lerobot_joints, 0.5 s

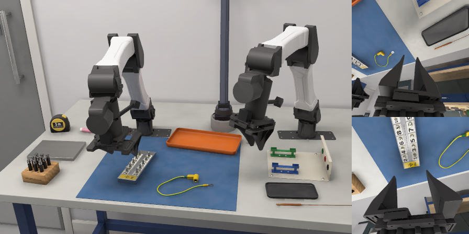R joints -1 29 73 83 88 9, 395 -294 956, -8 4 -100, 18 98 2, 75. L joints 32 26 70 74 85 -12, 384 92 983, 11 -16 -98, 70 72 -4, 29. Camera 1370 -10 1513, -90 -12 -41, -11 99 -4
{"right_j1.pos": -1.2, "right_j2.pos": 28.7, "right_j3.pos": 73.0, "right_j4.pos": 83.3, "right_j5.pos": 87.9, "right_j6.pos": 9.0, "right_grip.pos": 100, "left_j1.pos": 31.9, "left_j2.pos": 25.5, "left_j3.pos": 69.6, "left_j4.pos": 74.3, "left_j5.pos": 85.4, "left_j6.pos": -11.6, "left_grip.pos": 39}

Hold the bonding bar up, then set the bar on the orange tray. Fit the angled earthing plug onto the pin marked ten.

{"right_j1.pos": -1.2, "right_j2.pos": 30.0, "right_j3.pos": 78.5, "right_j4.pos": 77.7, "right_j5.pos": 87.9, "right_j6.pos": 11.1, "right_grip.pos": 100, "left_j1.pos": 46.1, "left_j2.pos": 41.5, "left_j3.pos": 46.5, "left_j4.pos": 76.3, "left_j5.pos": 81.7, "left_j6.pos": -26.7, "left_grip.pos": 39}
